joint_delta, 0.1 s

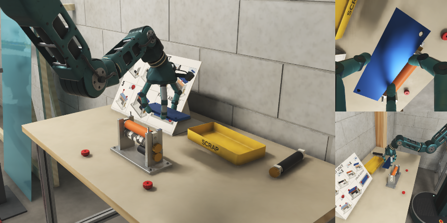R joints -8 28 81 -15 -73 -157, 592 42 164, -2 0 -100, -96 27 1, 72, tips 0 -49 152, 36 21 152, -36 21 152. Torso joints 811. Base. Camera -297 -622 552, 77 55 -33, 58 -81 0

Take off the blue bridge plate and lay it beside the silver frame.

R542515385492603519485t500512498i497492499m504491498 B500500500
